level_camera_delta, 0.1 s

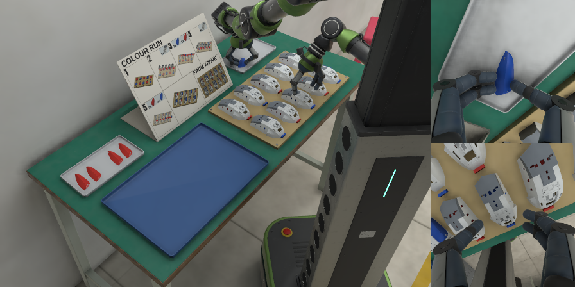R 328 976 1270, -2 100 3, 88 0 47, 68, tips 0 -43 146, 12 42 146, -12 41 146. L 109 1052 1533, 4 100 0, 99 -4 -15, 20, tips 0 19 129, 12 -18 131, -12 -18 131. Base. Camera 1050, 0 70 71, 100 0 0

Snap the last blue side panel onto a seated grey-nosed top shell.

R499526500501501500501t500499500i500500500m500500500 L500504499500500500496t500499500i500501500m500501500 B500500500
